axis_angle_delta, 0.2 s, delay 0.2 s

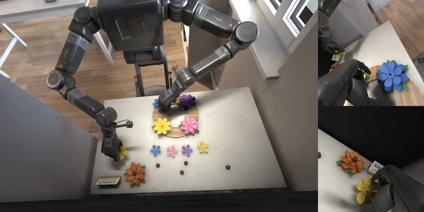R 588 -134 82, 0 0 -100, 99 -14 0, 38, tips 15 10 124, 15 82 126, 6 44 69, -10 41 61, -22 40 55. L 336 126 84, 0 0 -100, -29 96 0, 45, tips 15 -6 124, 15 -89 125, 6 -43 74, -10 -40 65, -22 -39 59. Base. Camera 786 154 868, -49 -8 -87, 4 99 -12

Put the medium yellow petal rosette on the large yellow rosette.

right position: -4.3 6.7 1.6; rotation: -0.01 0.01 1.00 13.6; gripper: 2.3; thumb: 0.1 0.4 0.0; index: 0.0 -0.4 0.0; middle: 0.0 0.0 0.1; ring: 0.0 0.0 0.0; little: 0.0 0.0 0.0
left position: 8.3 5.9 0.0; rotation: -0.01 0.01 1.00 18.7; gripper: 4.6; thumb: 0.0 -0.1 0.0; index: 0.0 0.0 0.0; ring: 0.0 0.0 0.1; little: 0.0 0.0 0.0
base: 0.0 0.0 0.0
